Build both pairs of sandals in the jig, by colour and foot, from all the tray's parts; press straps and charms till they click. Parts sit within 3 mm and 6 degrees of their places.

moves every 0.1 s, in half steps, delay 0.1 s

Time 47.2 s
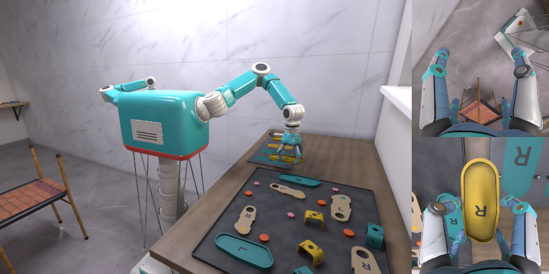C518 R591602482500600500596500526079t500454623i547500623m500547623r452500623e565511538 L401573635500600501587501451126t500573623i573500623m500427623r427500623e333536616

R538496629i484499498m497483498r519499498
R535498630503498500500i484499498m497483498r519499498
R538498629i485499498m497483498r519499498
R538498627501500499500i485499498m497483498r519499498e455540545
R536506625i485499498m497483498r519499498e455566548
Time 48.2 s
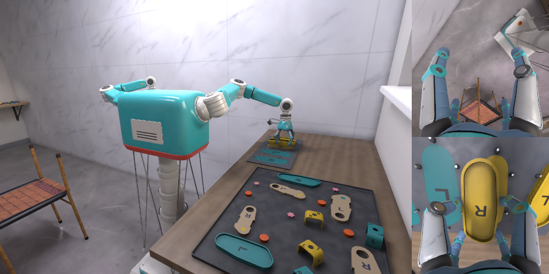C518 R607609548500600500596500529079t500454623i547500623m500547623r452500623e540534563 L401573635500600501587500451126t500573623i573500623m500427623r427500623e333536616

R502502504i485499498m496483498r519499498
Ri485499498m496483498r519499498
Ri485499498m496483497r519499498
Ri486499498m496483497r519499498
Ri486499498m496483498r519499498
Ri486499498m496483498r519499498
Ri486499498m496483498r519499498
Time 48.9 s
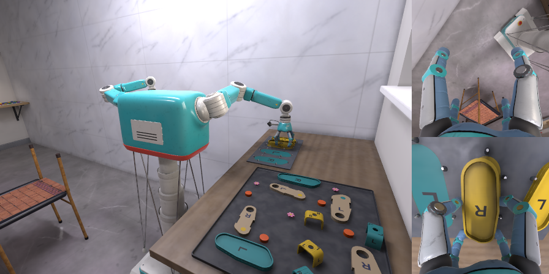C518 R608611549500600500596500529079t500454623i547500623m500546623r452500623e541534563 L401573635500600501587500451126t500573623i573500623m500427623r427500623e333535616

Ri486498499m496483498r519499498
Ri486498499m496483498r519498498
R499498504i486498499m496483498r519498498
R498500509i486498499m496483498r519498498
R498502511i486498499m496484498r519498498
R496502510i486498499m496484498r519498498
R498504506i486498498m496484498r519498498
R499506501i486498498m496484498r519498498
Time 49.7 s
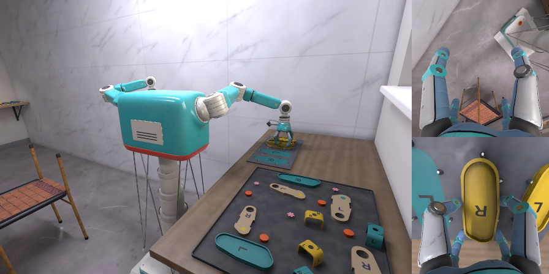C518 R607611552500600500596500529079t500454623i547500623m500546623r452500623e540535563 L401573635500600501587500451126t500573623i573500623m500427623r427500623e333535616

R500510500i486498499m496484498r519498498
R499512499i486498499m495484498r519498498e499522501
R500510497i487498499m495484498r519498498e499526501
R499506499i486498499m495484498r519498498e499522501
R499502499i486498499m495484498r519498498
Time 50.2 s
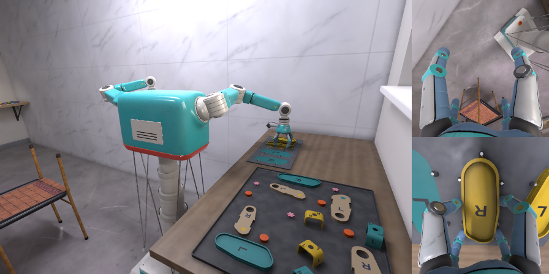C518 R607615552500600500596500528079t500454623i547500623m500546623r452500623e539540563 L401573635500600501587500451126t500573623i573500623m500427623r427500623e333535616

Ri487498499m495484498r519498498
Ri487498499m495484498r519498498
Ri487498499m495484498r519498498
Ri487498499m495484498r519498498
Ri487498499m495484498r519498498
Ri487498499m495484498r519498498
Ri487498499m495484498r519498498
Rt500507499i490498499m497488499r514498499
Rt500502500i497499500m499496500r505499500
Rt500499500i501500500m500501500r499500500
Rt500498500i502500500m500502500r498500500
R499494499t500497500i503500500m500503500r497500500
R499486499t500496500i504500500m500504500r496500500
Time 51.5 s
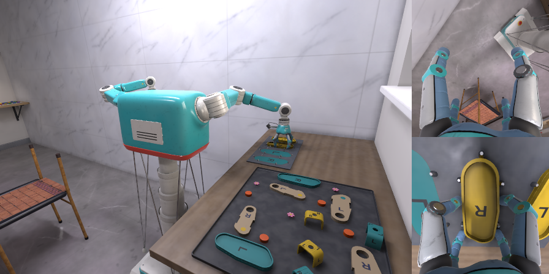C518 R607615552500600500596500528084t500452623i549500623m500549623r449500623e539540564 L401573635500600501587500451126t500573623i573500623m500427623r427500623e333535616

R500472500t500491500i509500500m500509500r491500500
R500454500i507500500m500507500r494500500
R500436497t500495500r497500500
R500424497m500501500
R499418499e494450498
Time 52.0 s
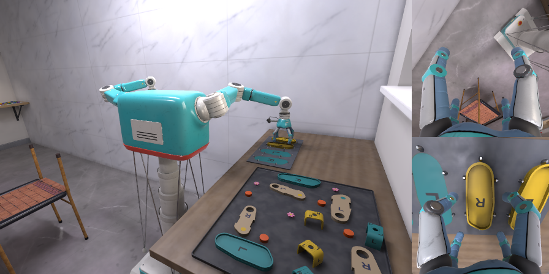C518 R607604552500600500596499529100t500443623i557500623m500557623r443500623e538535564 L401573635500600501587500451126t500573623i573500623m500427623r427500623e333535616

R499422499
R500428497
R500446497
R499464499
R499480499
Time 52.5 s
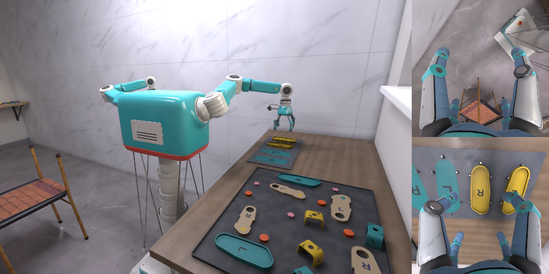C518 R607587552500600500596499529100t500443623i557500623m500557623r443500623e537525563 L401573635500600501587500451126t500573623i573500623m500427623r427500623e333536616

hold
hold
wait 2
R504498498500502500500
R508500497503504500500
R514502496507508498500
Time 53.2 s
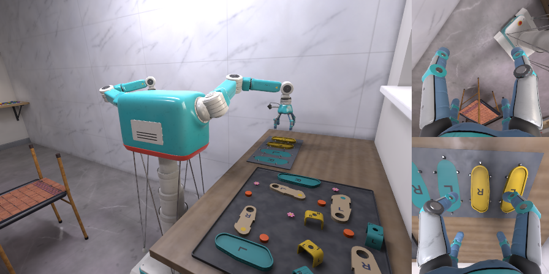C518 R608585552500600500596500528100t500443623i557500623m500557623r443500623e537524563 L401573635500600501587500451126t500573623i573500623m500427623r427500623e333536616

R521502494510510495500e517516496
R528502493511512494500e521520494
R533502489514516493500e526524491
R542502486515518492500e529524488
R547500486516518490500e535528485
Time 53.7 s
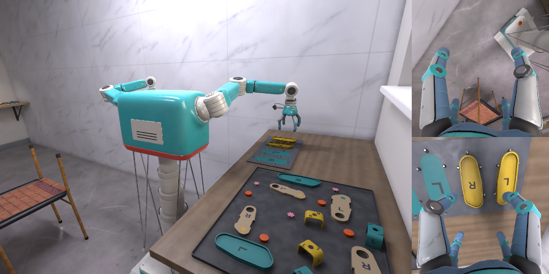C518 R615586550505599510599493516100t500443623i557500623m500557623r443500623e542527561 L401573635500600501587500451126t500573623i573500623m500427623r427500623e333535616

R553496483519520487500e536534484 Le500500500
R558496477520520486500e537536479
R562490472522520484500e541538475 Le501504501
R566488468523520483500e542542470
R569482465523518480500e543548466
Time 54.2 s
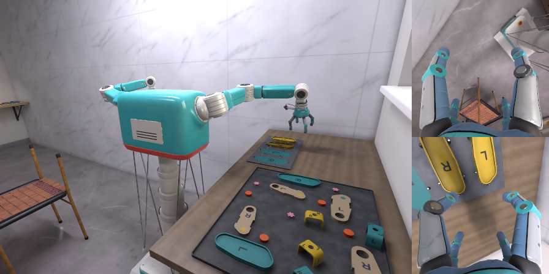C518 R634585545522594528598479493100t500443623i557500623m500557623r443500623e554539555 L401573635500600501587500451126t500573623i573500623m500427623r427500623e333536616

R568474462523516480500e546544460
R567472458523514480500e545548455
R565464459523512477500e544548451
R561460458521508476500e538550448
R553456458520502475500e538550442
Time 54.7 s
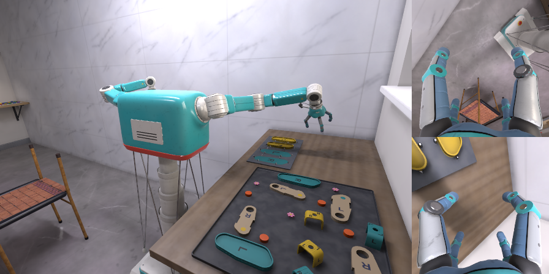C518 R653577535543580542590465475100t500443623i557500623m500557623r443500623e567551543 L401573635500600501587500451126t500573623i573500623m500427623r427500623e333536616

R544454462518498476500e536548438
R538452467517494478500e533546433
R528454471514488481500e530544427
R517456478512484484500e527540425
R507464480508480485500e525540418
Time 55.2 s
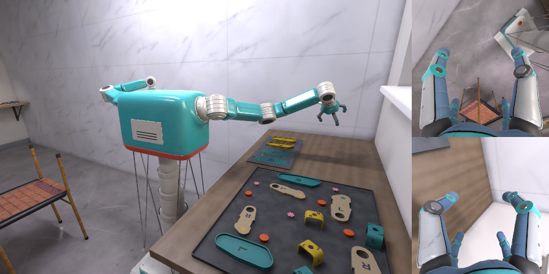C518 R662565528552564556585453476100t500443623i557500623m500557623r443500623e576563524 L401573635500600501587500451126t500573623i573500623m500427623r427500623e333536616

R500474473502478489500e520538411
R496492459494480495500e518534398
R495508442484482500500e513526392
R493522430477486501500e507520389
R492526424473490503500e502514389
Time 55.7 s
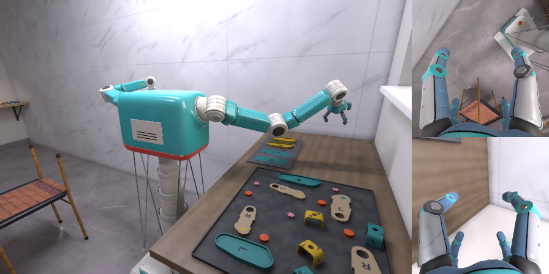C518 R662565515545568558585448496100t500443623i557500623m500557623r443500623e581571497 L401573635500600501587500451126t500573623i573500623m500427623r427500623e333536616

R488528426472492507500e498504394
R484530427472492510500e494494401
R482530430472492513500e490484409
R479530433473492516500e488478414
R476528436473494516500e488472423
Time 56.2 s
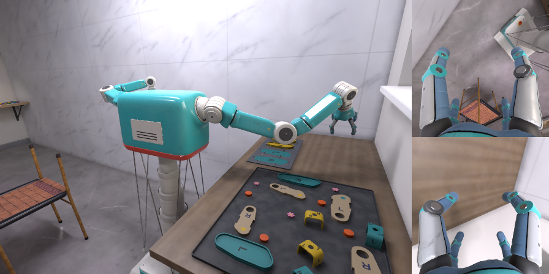C518 R659573497535584542589456514100t500443623i557500623m500557623r443500623e580570475 L401573635500600501587500451126t500573623i573500623m500427623r427500623e333536616

R475526441474496517500e487468433
R474522442476498519500e488464441
R474520445478498518500e490462448
R474516448481500518500e487466457
R473514452481502518500e488464462
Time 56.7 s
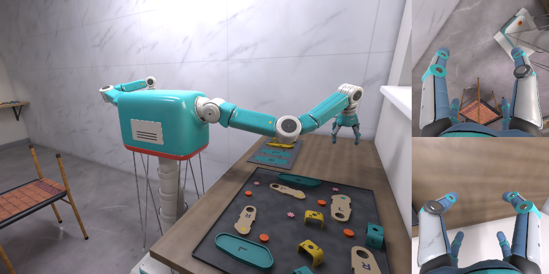C518 R651581480518596520594477525100t500443623i557500623m500557623r443500623e577559455 L401573635500600501587500451126t500573623i573500623m500427623r427500623e333536616

R475512456483502517500e490466469
R478510459484502515500e493470478
R479508463487502515500e492472482
R481504470489502512500e495474485
R484502475489502509500e495476488
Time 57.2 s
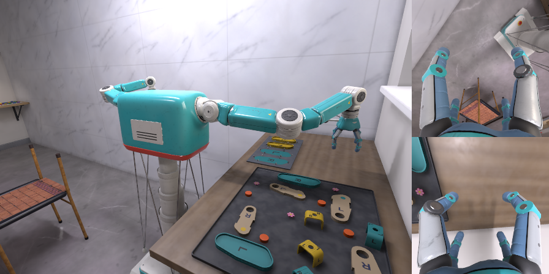C518 R645585469505600506597494525100t500443623i557500623m500557623r443500623e575551449 L401573635500600501587500451126t500573623i573500623m500427623r427500623e333536616

R486502480491502508500e497484492
R490500484495502506500e498490496
R494500489496502504500e501490499
R497498495
hold
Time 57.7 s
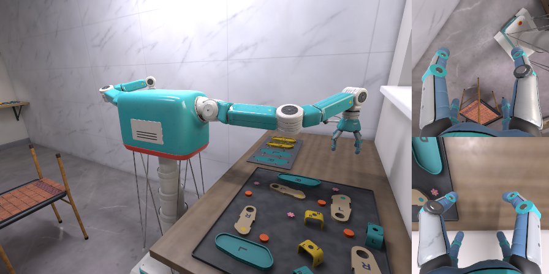C518 R643585465500600500597500524100t500443623i557500623m500557623r443500623e575548447 L401573635500600501587500451126t500573623i573500623m500427623r427500623e333536616

R499498499
hold
hold
R487518497t500495500i504500500m500505500r496500500e489508482
R470536495e476516463
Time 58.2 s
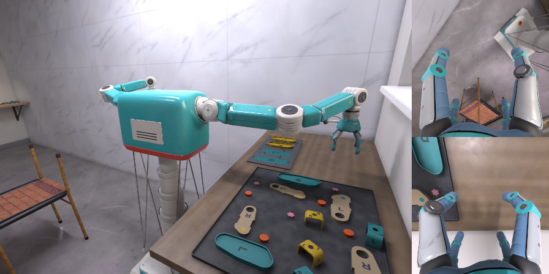C518 R642587465500600500597500524102t500442623i558500623m500557623r442500623e574548446 L401573635500600501587500451126t500573623i573500623m500427623r427500623e333536616

R441528488m500504500e457520440
R417510482501498501500t500499500e440514426
R392518477e420510413
R379534473e405520414
R375542472
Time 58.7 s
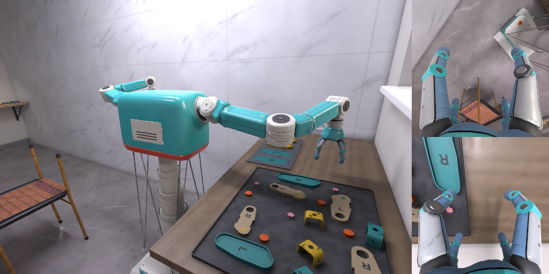C518 R618595459500600500597500524109t500439623i561500623m500561623r439500623e556553425 L401573635500600501587500451126t500573623i573500623m500427623r427500623e333536616

R382542476
R404536482
R430528486e438534477
R458518493e464524489
R481508497e484514497
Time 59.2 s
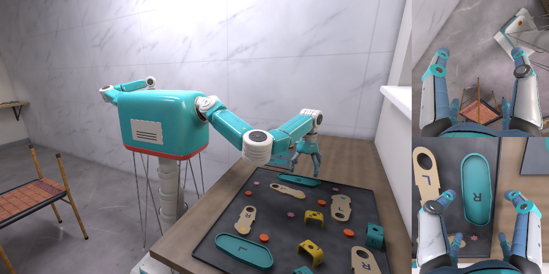C518 R596603454500600500597500524109t500439623i561500623m500561623r439500623e538561415 L401573635500600501587500451126t500573623i573500623m500427623r427500623e333536616

R496502499
hold
hold
hold
hold
R499510499
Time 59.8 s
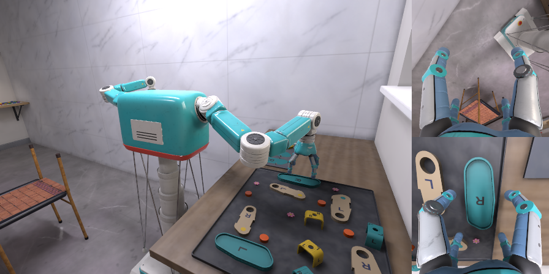C518 R595604454500600500597500524109t500439623i561500623m500561623r439500623e536563415 L401573635500600501587500451126t500573623i573500623m500427623r427500623e333536616

R500524497
R500538497
R500542497
R500534500
R499522499
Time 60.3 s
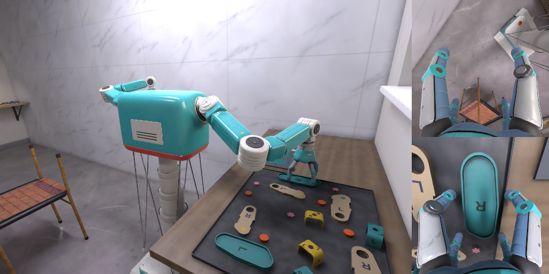C518 R595612453500600500597500524109t500439623i561500623m500561623r439500623e535566415 L401573635500600501587500451126t500573623i573500623m500427623r427500623e333536616

R497510495
R495502490
R495502490
R494506492
R492506491
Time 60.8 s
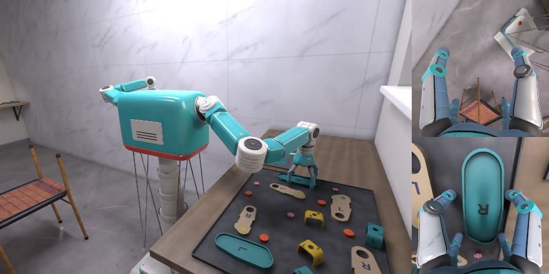C518 R595615452500600500597500524109t500439623i561500623m500561623r439500623e533567415 L401573635500600501587500451126t500573623i573500623m500427623r427500623e333536616

R494502489
R494500489
R494500492
R500498500
R506498508
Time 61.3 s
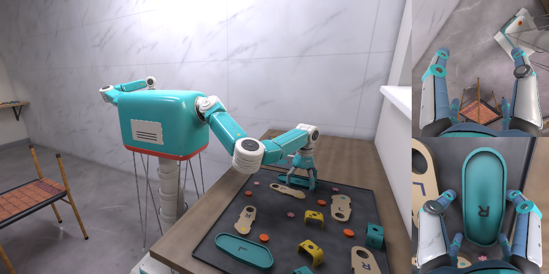C518 R593616450500600500597500524109t500439623i561500623m500561623r439500623e531567414 L401573635500600501587500451126t500573623i573500623m500427623r427500623e333536616

R506498508
hold
hold
hold
R497498500500504500500t500504500i497500500m500497500r503500500
R496498502500508500500t500508500i490500501m500490501r510500501
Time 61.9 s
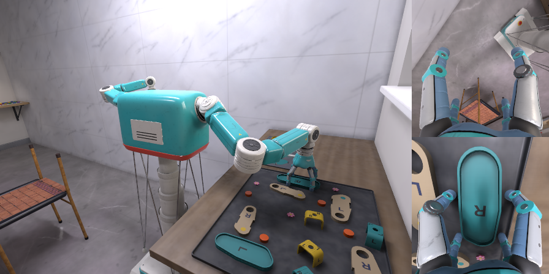C518 R594616451500600500597500524109t500439623i561500623m500561623r439500623e532568414 L401573635500600501587500451126t500573623i573500623m500427623r427500623e333536616

R497498500500506500500t500503500i497500500m500497500r503500500
Rt500499500i501500500m500501500r499500500
R500498500r496500499
hold
hold
